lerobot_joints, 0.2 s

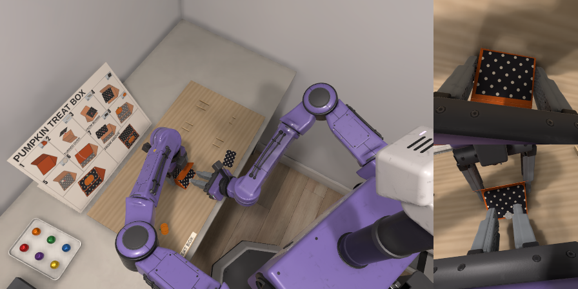R joints 92 12 56 114 -6 79 90, 469 64 72, 75 31 -59, 39 -92 0, 24. L joints 79 23 83 71 -58 -94 -82, 544 96 31, -16 -7 -99, 39 -92 0, 79. Torso joints 814. Base. Camera 171 313 1074, 32 -34 -88, -61 -79 8
{"right_j1.pos": 92.0, "right_j2.pos": 11.9, "right_j3.pos": 56.1, "right_j4.pos": 113.8, "right_j5.pos": -6.3, "right_j6.pos": 78.9, "right_j7.pos": 90.2, "right_grip.pos": 25, "left_j1.pos": 78.8, "left_j2.pos": 23.3, "left_j3.pos": 82.8, "left_j4.pos": 70.6, "left_j5.pos": -58.2, "left_j6.pos": -94.4, "left_j7.pos": -81.7, "left_grip.pos": 85, "t1.pos": 814.4, "forward.pos": 0.0, "left.pos": 0.0, "turn_left.pos": 0.0}

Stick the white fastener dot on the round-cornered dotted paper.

{"right_j1.pos": 89.0, "right_j2.pos": 10.8, "right_j3.pos": 55.3, "right_j4.pos": 109.8, "right_j5.pos": -7.5, "right_j6.pos": 76.7, "right_j7.pos": 91.1, "right_grip.pos": 25, "left_j1.pos": 78.9, "left_j2.pos": 23.4, "left_j3.pos": 82.6, "left_j4.pos": 71.2, "left_j5.pos": -58.2, "left_j6.pos": -94.2, "left_j7.pos": -81.3, "left_grip.pos": 74, "t1.pos": 814.4, "forward.pos": 0.0, "left.pos": 0.0, "turn_left.pos": 0.0}
